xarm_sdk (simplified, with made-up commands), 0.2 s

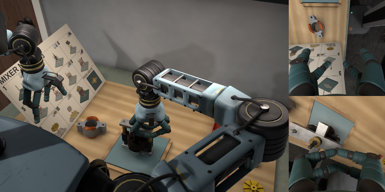R 436 -133 143, 0 -1 -100, 41 -91 1, 1, tips 19 -9 108, 19 8 108, -19 6 108, -19 -7 108. L 392 194 211, 0 -1 -100, -100 6 0, 112, tips 19 64 132, 19 -71 129, -19 -24 131, -19 24 131. Base. Camera -116 -324 780, 72 27 -64, 34 -94 -1
right.set_servo_cartesian([435.6, -132.9, 143.2, 179.6, -0.1, 24.1])
right.set_gripper_position(5)
right.move_thumb(18.6, -8.5, 108.1)
right.move_index(18.6, 8.4, 108.1)
right.move_middle(-18.6, 6.2, 107.8)
right.move_ring(-18.6, -6.7, 107.6)
left.set_servo_cartesian([391.9, 194.0, 211.1, 179.9, -0.6, -93.3])
left.set_gripper_position(850)
left.move_thumb(18.6, 64.0, 131.7)
left.move_index(18.6, -71.0, 129.1)
left.move_middle(-18.6, -24.2, 131.3)
left.move_ring(-18.6, 24.1, 131.4)
base.move(0.0, 0.0, 0.0)

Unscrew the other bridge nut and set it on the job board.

right.set_servo_cartesian([442.8, -140.7, 142.7, 179.7, 0.0, 55.5])
right.set_gripper_position(4)
right.move_thumb(18.6, -6.6, 106.8)
right.move_index(18.6, 4.7, 106.2)
right.move_middle(-18.6, 2.7, 105.8)
right.move_ring(-18.6, -3.9, 106.2)
left.set_servo_cartesian([392.1, 193.8, 211.2, 179.9, -0.5, -93.3])
left.move_thumb(18.9, 64.0, 131.3)
left.move_index(18.6, -71.1, 129.0)
left.move_middle(-18.6, -24.2, 132.0)
left.move_ring(-18.6, 24.0, 131.4)
base.move(-0.1, -0.2, 0.0)
